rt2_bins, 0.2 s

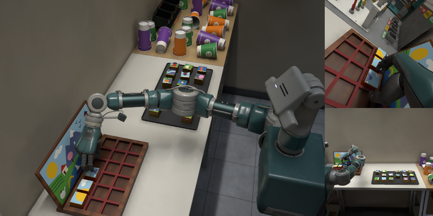R 684 5 85, 1 7 -100, 3 100 7, 51, tips 15 13 125, 24 79 125, 7 79 126, -10 42 56, -22 42 51. Base. Camera 248 700 1032, 18 -73 -66, -97 -25 0

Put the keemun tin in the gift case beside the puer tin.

0 114 92 132 128 128 105 120 128 129 128 128 128 128 128 128 128 128 128 132 128 128 130 128 128 128
